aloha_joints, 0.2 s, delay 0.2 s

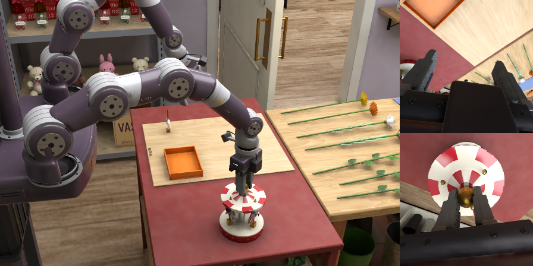R joints -13 65 8 62 0 45 63, 572 -75 167, 0 0 -100, 77 64 0, 25. L joints 13 23 11 116 1 10 120, 469 281 304, 32 7 -95, 68 68 28, 94. Torso joints 935. Base. Camera 253 -1186 1093, 14 83 -54, 99 -16 1
[0.223, 0.407, 0.193, 2.031, 0.018, 0.176, 2.087, 1.00, -0.218, 1.131, 0.138, 1.090, 0.002, 0.778, 1.098, 0.27, 0.935, 0.000, 0.000, 0.000]

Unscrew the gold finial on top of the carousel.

[0.222, 0.407, 0.193, 2.031, 0.017, 0.176, 2.088, 1.00, -0.219, 1.120, 0.154, 1.089, 0.002, 0.768, 0.126, 0.00, 0.935, 0.000, 0.000, 0.000]
